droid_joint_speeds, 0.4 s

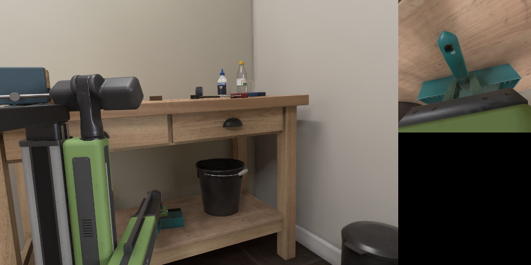R joints -94 183 4 -56 -8, -21 847 321, -10 55 -83, -98 -17 0, 26. Torso joints 39. Camera 290 -577 1031, -4 99 -14, 100 4 -4

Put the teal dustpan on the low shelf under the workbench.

[0.00, 0.006, -0.02, -0.01, 0.00, 0.40, -0.001]
